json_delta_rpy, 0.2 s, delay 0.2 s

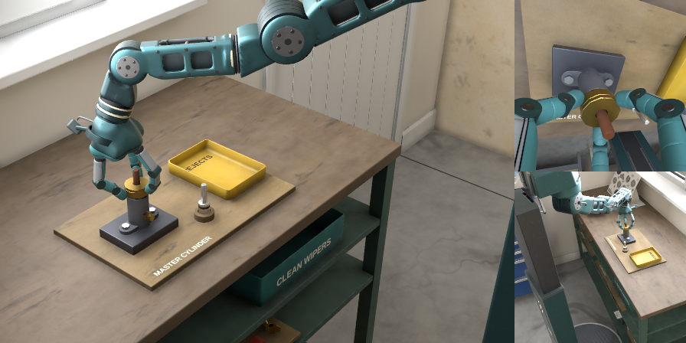R 570 268 120, -15 -24 -96, -51 -81 28, 41, tips 0 -30 152, 24 14 152, -24 14 151. Base. Camera -173 1355 979, 35 -77 -54, -90 -43 2

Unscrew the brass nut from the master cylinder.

{"arm": {"position": {"x": 0.0, "y": 0.4, "z": 0.0}, "rotation": {"roll": -0.1, "pitch": -0.2, "yaw": 25.8}, "grip": 0.17}}
